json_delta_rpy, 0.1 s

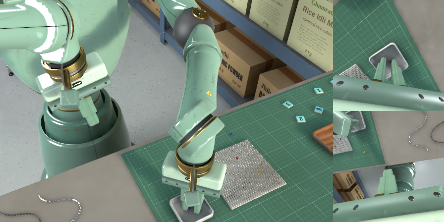R 503 -58 180, 0 17 -98, 0 -98 -17, 0. L 671 74 19, 6 -2 -100, -73 -68 -3, 14. Camera 989 -155 642, -65 34 -68, 46 89 0

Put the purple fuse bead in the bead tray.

{"left": {"position": {"x": -1.8, "y": 0.0, "z": 12.8}, "grip": 0.25}}
